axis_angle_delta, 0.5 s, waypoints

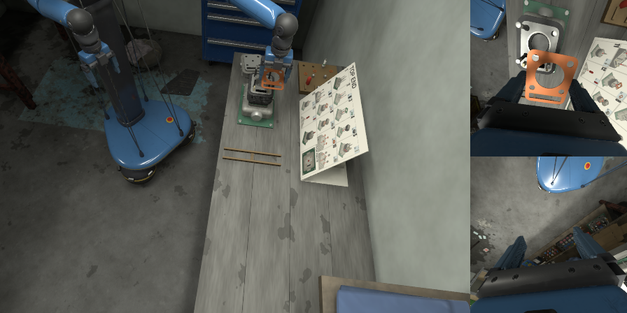R 218 -222 192, 10 0 -99, 0 100 0, 94. L 716 179 231, 0 0 -100, 84 54 0, 86. Base. Camera 1074 -620 1046, -26 44 -86, 78 62 8

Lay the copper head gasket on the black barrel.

left position: -5.0 1.7 -1.3; gripper: 8.3
base: 0.0 0.0 0.0
